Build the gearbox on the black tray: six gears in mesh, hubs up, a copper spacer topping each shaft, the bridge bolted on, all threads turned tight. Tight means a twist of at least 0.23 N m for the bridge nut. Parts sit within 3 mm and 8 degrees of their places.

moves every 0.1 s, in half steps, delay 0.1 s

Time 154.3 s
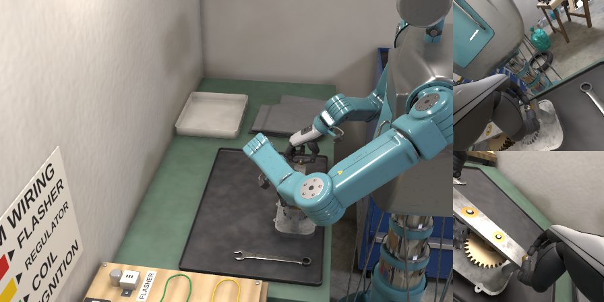C533 R552738601500600499406500533005t518533606i518561608m506544563e625714642 L542739549500600502400500506006t518468606i518440607m507455563e545682490

R498502500502514500500i501493496
hold
Rt500505498i501494496
Rt500504499i501496498 Lt500495497i501504498
R498500502500498500500t500501500i500499500 L502498500498498500500t500499499i500501499
R498500502500494500500t500499500i500501500 L502498500500494500500t500501500i500499500
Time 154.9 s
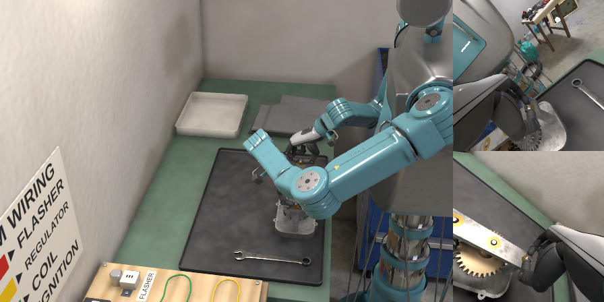C533 R552738601500600500408500538005t518532606i518561608m506545562e625715640 L543739549500600501401500511006t518468607i518440607m507455563e545682492

R498500502502486500500t500498500i500502500e494494521 L502498502500488500500t500502500i500498500
R498500500502470500500t500497501i500503500 L502500502500476500500t500502500i500497500
R498500500500432498500t500497501i500503500 L500500500500452500500t500502500
R498500498500398498500t500498500 L500500500500430500500t500502500
R500500498500380500500t500500499i500502500m500499504e476426628 L498500500498418500500e525506434
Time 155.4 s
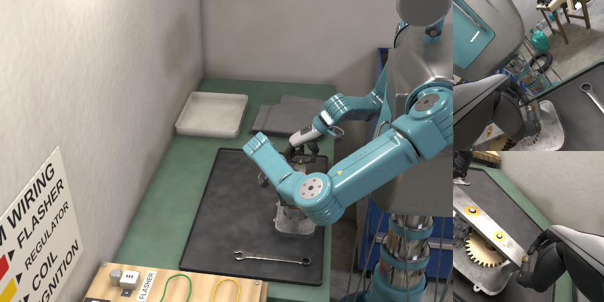C533 R552738601500600501400500494011t518529607i518564608m506545562e624709654 L543738549500600501402500478010t518471607i518437607m507455563e547683484

R500500498498376500500m500498507 L498500500500418500500
R500500500498374498500m500499508 L498500500500418500500i500499500m500500501
R500500500498376498500m500500506 L500502500500418500500t500499500m500501505
R498500500498378498500m500500505 L498502498500420500500m500502507
R498500500498380498500e421468496 L498502498500422500500m500502507
